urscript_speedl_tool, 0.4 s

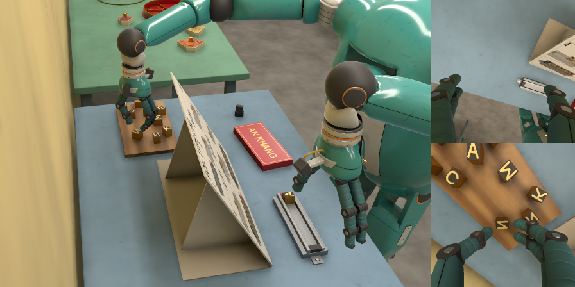R -192 769 1216, 1 100 1, 91 0 -41, 33, tips 0 -25 145, 12 24 147, -12 25 147. L 204 581 659, 0 100 0, -50 0 86, 126, tips 0 75 145, 12 -74 147, -12 -74 147. Base. Camera 836, 2 57 82, 100 -3 0

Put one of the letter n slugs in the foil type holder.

speedl(in_tool([-0.003, -0.002, 0.010, -0.02, 0.00, 0.02]), a=5) # right
rq_move(189) # right
set_thumb([0.000, 0.000, 0.000]) # right
set_index([0.000, 0.000, 0.000]) # right
set_middle([0.000, 0.000, 0.000]) # right
speedl(in_tool([0.000, 0.000, 0.000, 0.00, 0.00, 0.00]), a=5) # left
rq_move(0) # left
set_thumb([0.000, 0.000, 0.000]) # left
set_index([0.000, 0.000, 0.000]) # left
set_middle([0.000, 0.000, 0.000]) # left
set_base([0.000, 0.000, 0.000])
